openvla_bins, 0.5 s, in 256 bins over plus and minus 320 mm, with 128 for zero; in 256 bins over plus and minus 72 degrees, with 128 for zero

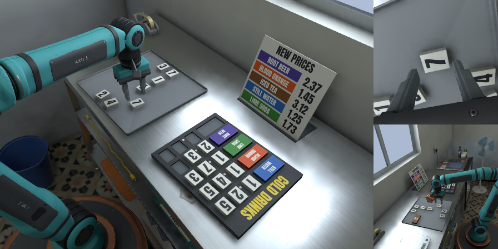R -178 -107 1062, 0 71 70, -84 38 -39, 50. Camera 730, 0 -71 -70

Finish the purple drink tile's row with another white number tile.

128 137 137 128 128 128 131
